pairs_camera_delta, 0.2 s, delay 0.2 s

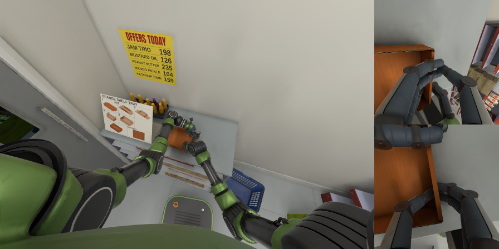R 39 177 910, 20 30 93, 91 31 -29, 0, tips 0 -9 143, 12 8 144, -12 9 144. L 73 90 922, 54 63 55, 77 -10 -64, 0, tips 0 9 146, 12 5 142, -12 5 142. Base. Camera 863, 0 -58 -81

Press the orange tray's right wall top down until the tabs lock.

R: position x=+2 y=+10 z=+10 rotation rx=-1.0 ry=+0.1 rz=+0.0 grip=-1 thumb thumb_x=+0 thumb_y=+19 thumb_z=-10 index index_x=+0 index_y=-15 index_z=-7 middle middle_x=+0 middle_y=-14 middle_z=-6 | L: position x=-2 y=+11 z=+12 rotation rx=-0.7 ry=-0.3 rz=+0.2 thumb thumb_x=+0 thumb_y=-5 thumb_z=-2 index index_x=+0 index_y=-10 index_z=+4 middle middle_x=+0 middle_y=-10 middle_z=+4 | base forward=+0 left=+0 turn_left=+0.0
